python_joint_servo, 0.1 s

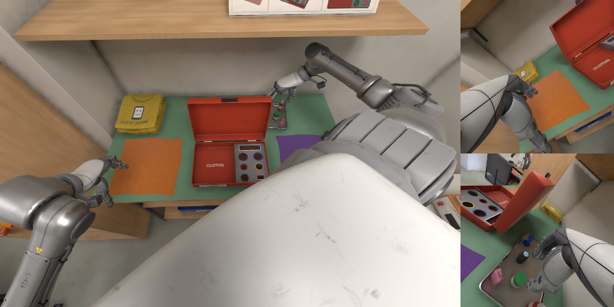R joints -9 67 8 87 104 -70 -68, 439 -621 111, 4 5 -100, 61 79 6, 48, tips 13 19 134, 25 83 135, 7 84 135, -11 43 71. L joints 22 33 -41 139 26 -91 31, 478 98 191, 0 0 -100, -81 59 0, 104, tips 9 10 133, 25 -112 135, 6 -113 135, -11 -113 131. Torso joints 889. Base. Head -40 60. Camera 105 -46 711, 39 -32 -86, -64 -77 0
right.servo_j([-0.149, 1.171, 0.146, 1.519, 1.824, -1.220, -1.188])
right.gripper.move(0.048)
right.move_thumb(0.013, 0.019, 0.134)
right.move_index(0.025, 0.083, 0.135)
right.move_middle(0.007, 0.084, 0.135)
right.move_ring(-0.011, 0.043, 0.071)
left.servo_j([0.377, 0.579, -0.716, 2.417, 0.460, -1.582, 0.544])
left.gripper.move(0.104)
left.move_thumb(0.009, 0.010, 0.133)
left.move_index(0.025, -0.112, 0.135)
left.move_middle(0.006, -0.113, 0.135)
left.move_ring(-0.011, -0.113, 0.131)
torso.move(0.889)
base.move(0.000, 0.000, 0.000)
head.move(-0.695, 1.040)

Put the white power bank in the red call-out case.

right.servo_j([0.046, 1.136, 0.040, 1.423, 1.830, -1.339, -1.289])
right.gripper.move(0.041)
right.move_thumb(0.013, 0.022, 0.134)
right.move_index(0.025, 0.080, 0.135)
right.move_middle(0.007, 0.082, 0.135)
right.move_ring(-0.011, 0.043, 0.070)
left.servo_j([0.376, 0.580, -0.715, 2.418, 0.461, -1.581, 0.544])
